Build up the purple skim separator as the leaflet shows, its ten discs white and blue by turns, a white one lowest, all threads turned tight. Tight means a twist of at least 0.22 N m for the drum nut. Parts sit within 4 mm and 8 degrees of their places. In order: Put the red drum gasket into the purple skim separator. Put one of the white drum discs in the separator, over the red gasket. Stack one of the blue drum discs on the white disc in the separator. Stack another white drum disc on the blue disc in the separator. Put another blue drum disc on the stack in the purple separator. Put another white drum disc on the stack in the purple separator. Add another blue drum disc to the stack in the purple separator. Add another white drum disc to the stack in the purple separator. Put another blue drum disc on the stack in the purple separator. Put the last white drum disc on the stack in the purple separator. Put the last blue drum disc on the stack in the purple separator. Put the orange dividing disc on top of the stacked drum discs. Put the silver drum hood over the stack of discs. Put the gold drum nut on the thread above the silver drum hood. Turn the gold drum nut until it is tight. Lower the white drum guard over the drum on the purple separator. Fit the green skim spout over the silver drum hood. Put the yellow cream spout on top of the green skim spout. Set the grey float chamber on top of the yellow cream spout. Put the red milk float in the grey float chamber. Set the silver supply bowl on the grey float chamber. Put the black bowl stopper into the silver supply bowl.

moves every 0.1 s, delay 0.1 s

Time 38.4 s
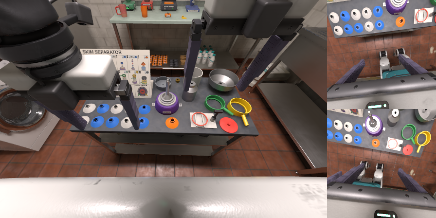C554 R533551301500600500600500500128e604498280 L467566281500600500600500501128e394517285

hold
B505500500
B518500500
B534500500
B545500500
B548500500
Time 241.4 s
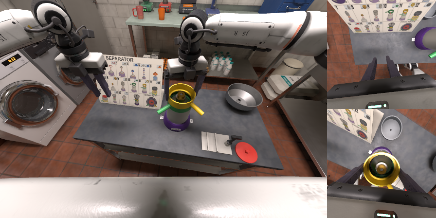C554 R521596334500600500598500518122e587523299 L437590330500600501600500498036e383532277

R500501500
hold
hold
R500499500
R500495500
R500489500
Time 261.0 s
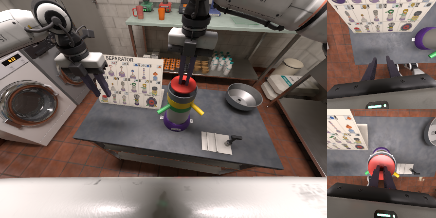C554 R521576334500600500596500472015e586520298 L437590330500600501600500498036e383532277

R500504500
R500508500
R500514500
R500518500
R500519500
R500516500
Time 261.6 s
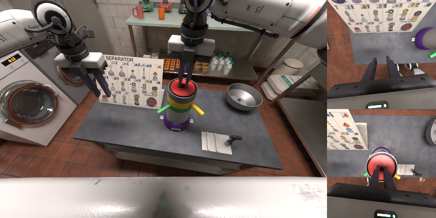C554 R521580334500600500596500472015e587522299 L437590330500600501600500498036e383532277

R500510500
R500505500
hold
R500501500
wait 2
R500501500500500500513
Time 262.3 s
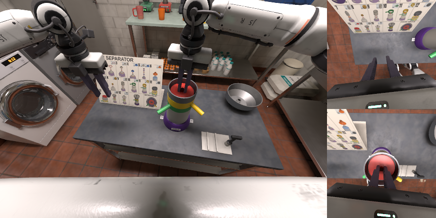C554 R521586334500600501596500472015e587525299 L437590330500600501600500498036e383532278

hold
hold
hold
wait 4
R500497500
R500491500
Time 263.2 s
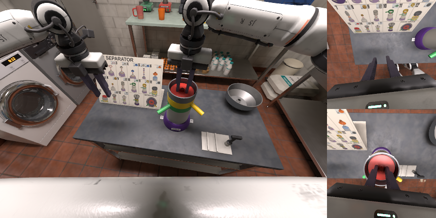C554 R521587334500600500596500472028e587525299 L437590330500600501600500498036e383532277

R502482501
R507474502501501500500
R518475505502501499520
R533482510502501499500
R544490514503502498500e526494487
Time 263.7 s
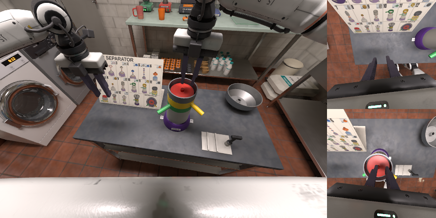C554 R527576336501600503596500472028e590520298 L437590330500600501600500498036e384532278

R549495516504503498500e528496485
R550498516504502498500
R551502516504502498500
R550506515505503498500
R550510515505503498500
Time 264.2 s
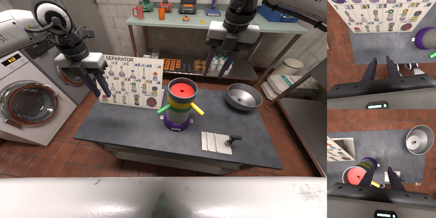C554 R555574345504599510594500467048e605520289 L437590330500600501600500498036e383532277

R549513515504502498500
R548517515504502498500
R547520515504502498500
R546522515504502498500
R545523515505503498500
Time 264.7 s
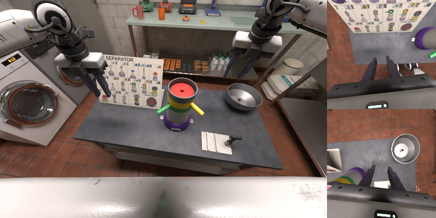C554 R582583353507598517593500463048e617526280 L437590330500600501600500498036e383532277

R545522514505503498500e512506487
R545522514504502498500e510505488
R545522515504502498500e508509490
R546523514505502498500
R546522514505502498500
